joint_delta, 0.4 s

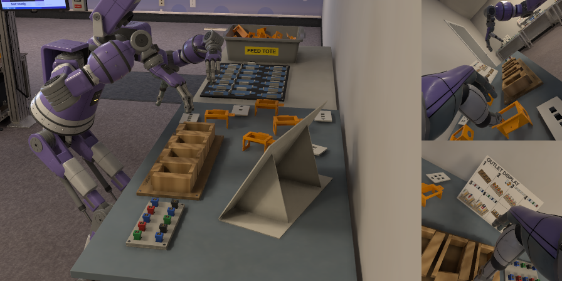R joints 121 61 -60 109 72 -91 43, 544 -263 244, 0 0 -100, 100 0 0, 96, tips 15 -12 123, 21 106 124, 4 106 125, -13 107 122. L joints 33 61 22 117 115 -72 -46, 428 260 166, 24 -39 -89, -34 82 -46, 30, tips 15 -24 124, 24 -68 126, 6 -69 125, -10 -40 66. Torso joints 330. Base. Camera 1374 -1747 843, -39 83 -39, 90 43 0

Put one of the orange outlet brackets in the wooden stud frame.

R501500500499501500499500t500500500i500500500m500500500r500500500 L830477179360558291288497t500498500i500500499m500501500r500501500 B500500500
